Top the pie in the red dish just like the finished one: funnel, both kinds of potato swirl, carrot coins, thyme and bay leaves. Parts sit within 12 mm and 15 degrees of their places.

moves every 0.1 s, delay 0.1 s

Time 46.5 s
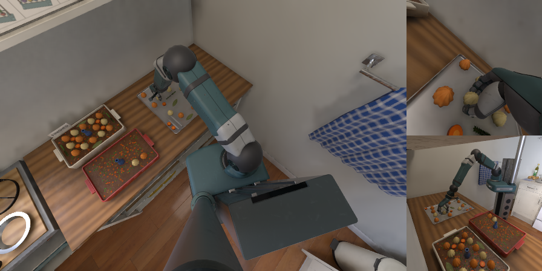C569 R423692393498600500435499576031t515524624i521570625m504569625e484573331

R501478500t501516496i499489497m501492498
R500481500t501515496
R500486500
R500493500m500493498
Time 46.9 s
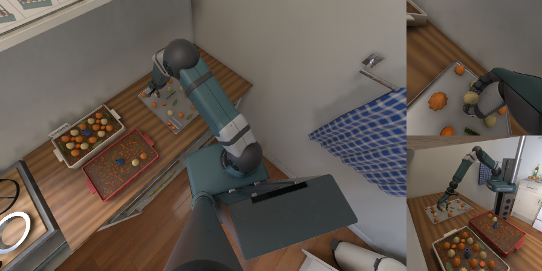C569 R423684394497600500435498576029t516525624i521569625m504569625e486568329

hold
hold
hold
hold
R500488500
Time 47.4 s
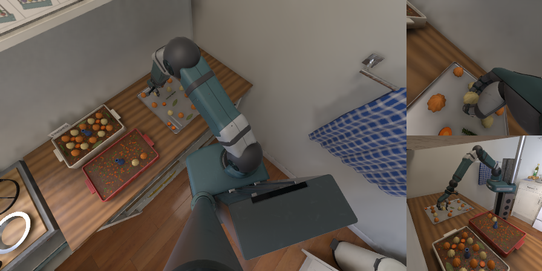C569 R423682394498600500435499576029t516524624i521569625m504568625e487566329

R500477497500499500500
R498470484500497500500
R494472470500496500500
R492482457500494500500
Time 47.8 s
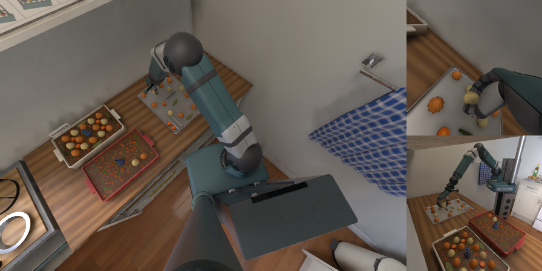C569 R423674391498600500434499575029t516524624i521569625m504568625e489561325

R491493449500492500500
R490498446500491500500
R489500446499491500500
R489500445499491499500
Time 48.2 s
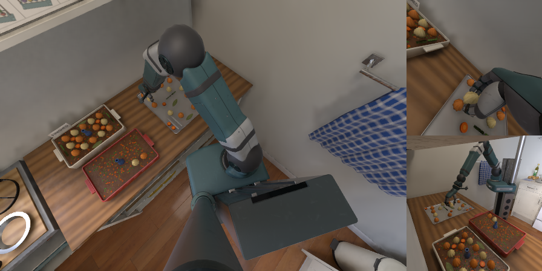C569 R419669371497600500426498567029t516524624i521569625m504568625e489552315

R489500445499490500500
R489500444500490500500
R489500444499490500500
R489500444499490500500
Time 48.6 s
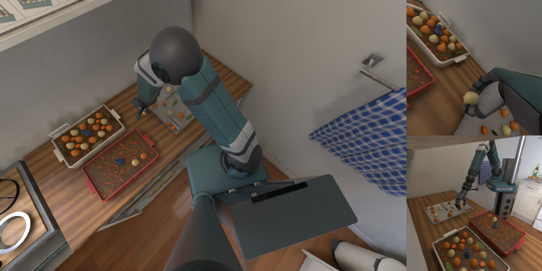C569 R415669348498600500417498556029t516524624i521569625m504568625e488548305

R489500444499489500500
R489500444500488500500
R489500443500488500500
R489503444499489500500
